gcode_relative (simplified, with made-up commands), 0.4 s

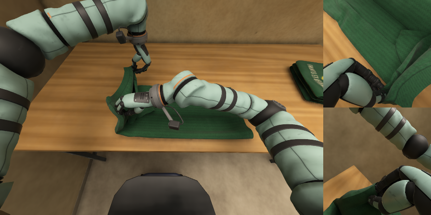R 383 120 124, 0 53 -85, 0 85 53, 0, tips 14 38 102, 17 49 105, 4 46 104. L 592 114 123, 0 61 -79, 0 79 61, 0, tips 12 -35 103, 15 -48 105, 3 -46 104. Base. Head 0 42. Camera 217 5 426, 53 0 -85, 0 -100 0

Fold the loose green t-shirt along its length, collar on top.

T1 G91 G1 X-0.1 Y-2.2 Z0.3 A0.1 B0.0 C0.0 S0.1
T2 G91 G1 X-0.1 Y-2.2 Z0.3 A0.1 B0.0 C0.0 S0.0
M100 (base) 0.0 -71.2 0.0
